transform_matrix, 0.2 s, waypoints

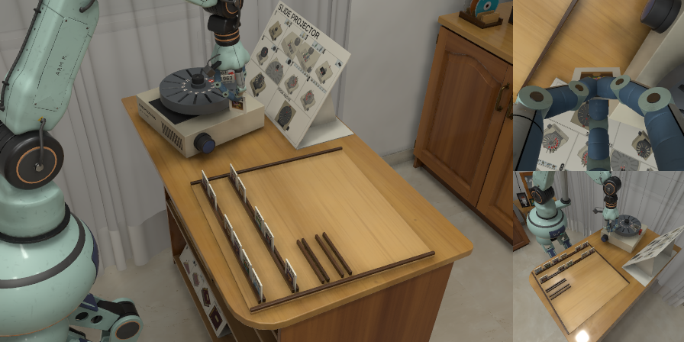R 479 152 204, 10 -2 -99, -8 100 -3, 0, tips 0 -8 146, 6 2 146, -8 5 147. Base. Camera 9 -994 918, 33 72 -61, 91 -42 0
matrix: -0.992 -0.081 0.099 0.479 -0.083 0.996 -0.023 0.152 -0.096 -0.031 -0.995 0.204; gripper: 0.000; thumb: 0.000 -0.008 0.146; index: 0.006 0.002 0.146; middle: -0.008 0.005 0.147
base: 0.000 0.000 0.000

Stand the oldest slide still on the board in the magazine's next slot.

matrix: -0.980 -0.167 0.109 0.488 -0.170 0.985 -0.018 0.204 -0.105 -0.036 -0.994 0.212; thumb: 0.000 0.001 0.141; index: -0.007 -0.004 0.137; middle: 0.007 -0.004 0.138
